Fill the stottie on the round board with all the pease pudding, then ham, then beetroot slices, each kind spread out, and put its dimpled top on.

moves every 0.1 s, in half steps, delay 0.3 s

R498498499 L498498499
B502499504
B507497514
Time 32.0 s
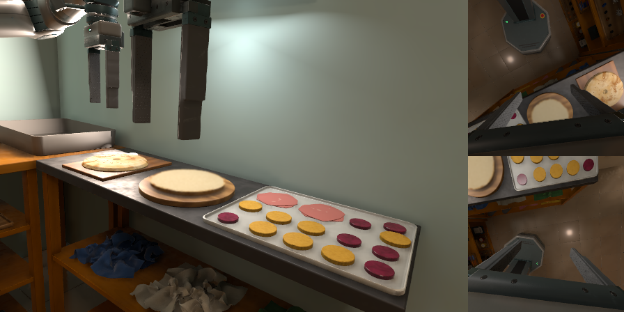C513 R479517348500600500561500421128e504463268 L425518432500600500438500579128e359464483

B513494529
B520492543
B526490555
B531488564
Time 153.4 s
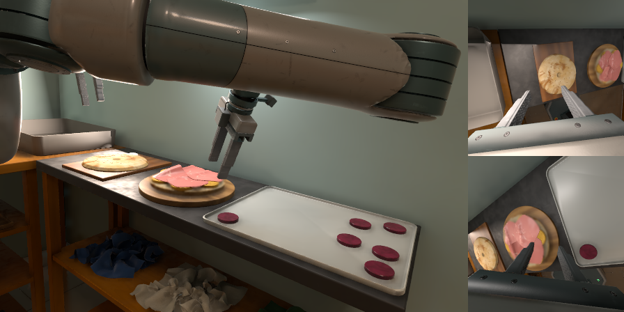C513 R495555441477593530538537415062e555495348 L376525529523596486581473449080e299466480

R530550419469526485500
R529560418469526485500
R524560432473522487500
R516550448481518489500
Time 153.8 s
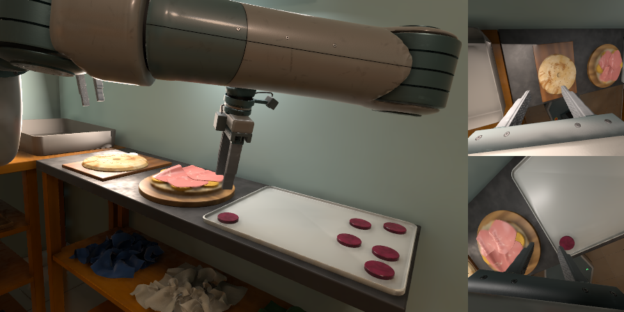C513 R500560428491598515525517405062e555493348 L376526529523596486581473449080e299466480

R509532469488510492500
hold
hold
hold
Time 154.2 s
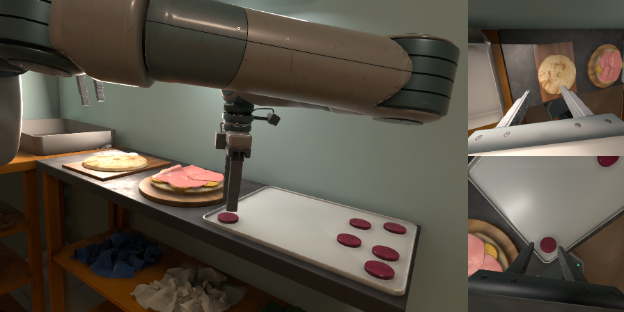C513 R504570417499600502513502401062e555496348 L376525529523596486581473449080e299466480

hold
R501514498
R502528496
R503536495
R502532496
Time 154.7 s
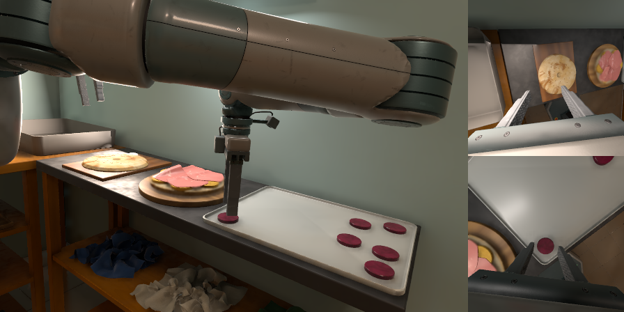C513 R504571416500600500512500401062e555496348 L376526529523596486581473449080e299466480

R501520498
hold
hold
hold
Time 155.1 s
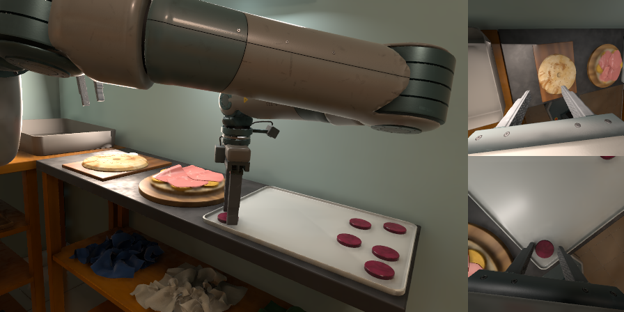C513 R505577416500600500512500401062e555498348 L376525529523596486581473449080e299466480

R498498499500500500484
hold
hold
R499498497500500500497
hold
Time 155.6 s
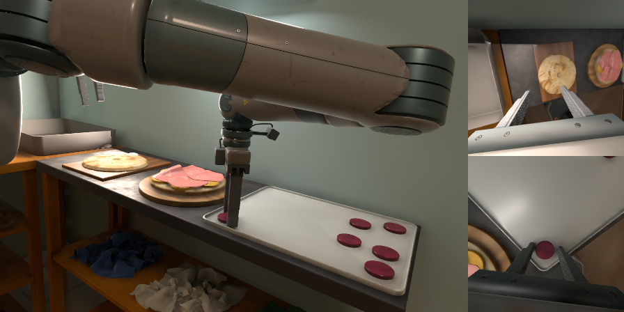C513 R505577416500600500512500401050e554499348 L376526529523596486581473449080e299466480

hold
R498492499
R498478499
R498464499
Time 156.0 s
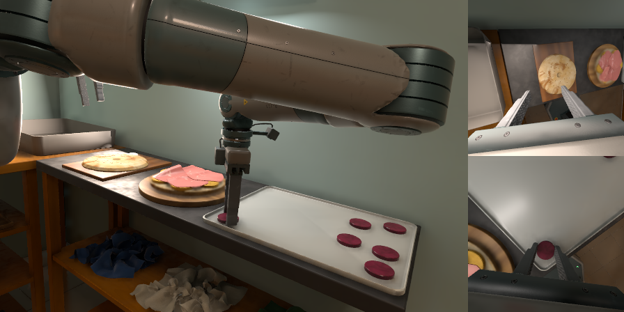C513 R505577416500600500512500401044e554499348 L376526529523596486581473449080e299466480

R499458497
R498466499
R499480497
hold
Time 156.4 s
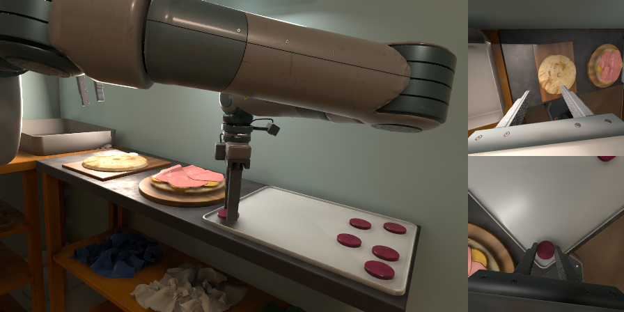C513 R505574416500600500512500401044e555498348 L376526529523596486581473449080e299466480

hold
hold
R488480516
R476462535500496500500
R458444564500492500500
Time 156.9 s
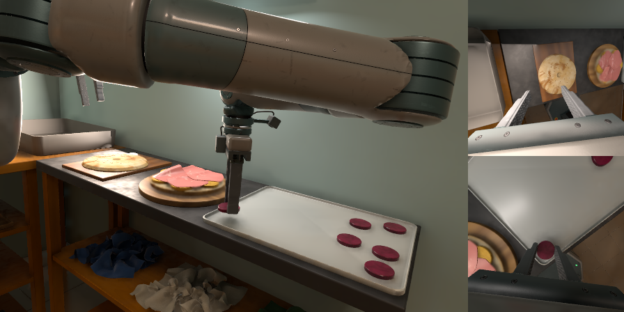C513 R505570416500600500512500401044e555497347 L376526529523596486581473449080e299466480

R446442583500490500500
R437450598500490500500e475488630
R431466606500488500500e465492636
R429482610500486500500e456496636
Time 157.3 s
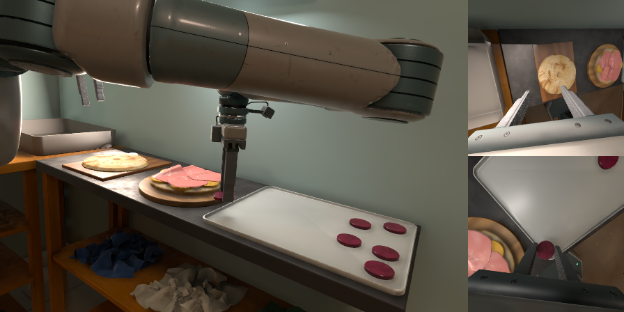C513 R502566421500600500514500401044e554496354 L376525529523596486581473449080e299466480

R428490612502486501500
R428498612503486499500
R429500610503488499500
R435508602503488499500
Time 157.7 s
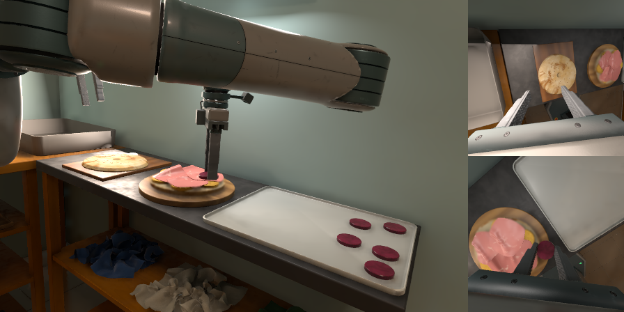C513 R489559441500600499522499403044e549494377 L376525529523596486581473449080e299467480

R444520588502490501500
R464532556
R482538527
R496530505
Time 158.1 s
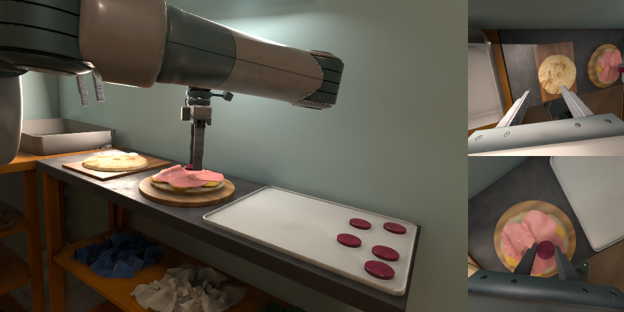C513 R477560460500600499530499404044e538495398 L376526529523596486581473449080e299467480

R499516497502500501508
hold
R501500498
hold
